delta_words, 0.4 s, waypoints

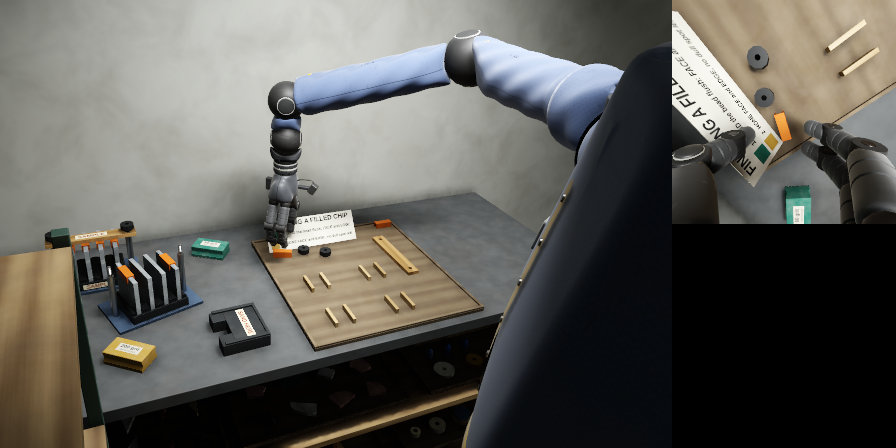R -99 725 1317, -1 100 -1, -28 -1 -96, 61, tips 0 -49 177, 15 35 178, -15 34 178. Camera 1654, 3 46 89, 100 -5 0

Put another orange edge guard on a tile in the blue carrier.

R right 1 down 6 close 26t500519500i500493500m500492500
